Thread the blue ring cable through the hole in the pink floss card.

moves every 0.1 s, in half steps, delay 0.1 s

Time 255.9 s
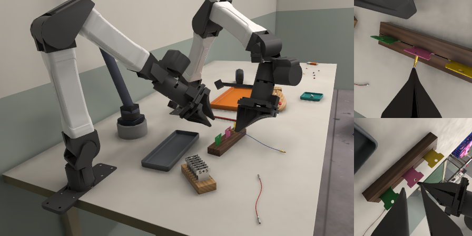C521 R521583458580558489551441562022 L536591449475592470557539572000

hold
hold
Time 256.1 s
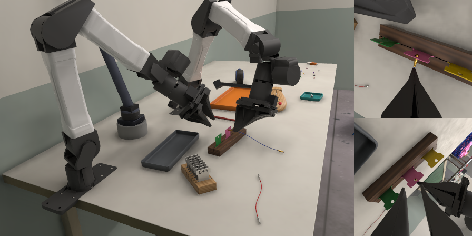C521 R521583458580558489551441562022 L535591449475592470557539572000

hold
hold
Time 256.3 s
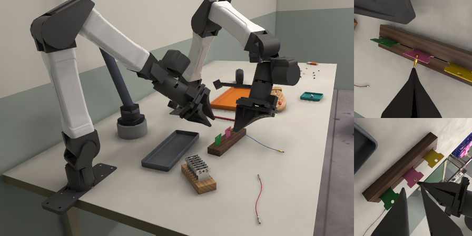C521 R521583458580558489551441562022 L535591449475592470557539572000

hold
hold
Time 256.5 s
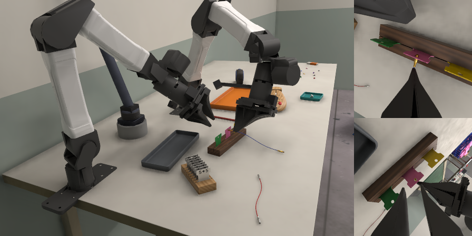C521 R521583458580558489551441562022 L535591449475592470557539572000

hold
hold
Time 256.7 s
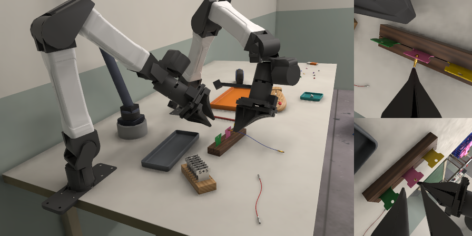C521 R521583458580558489551441562022 L535591449475592470557539572000

hold
hold
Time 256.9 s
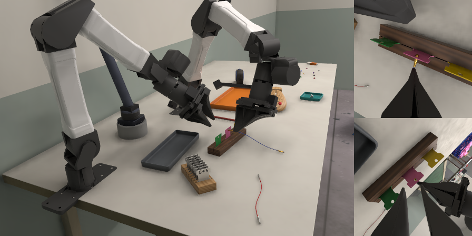C521 R521583458580558489551441562022 L535591449475592470557539572000

R515502506504498497497 L496488501
R528496512505500495496 L492488503497500494500
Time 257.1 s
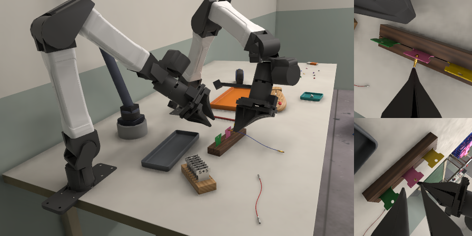C521 R521583458580558489551441562021 L535591449475592470557539572000

R538500512 L489488508
R543506513506500497500 L486486510
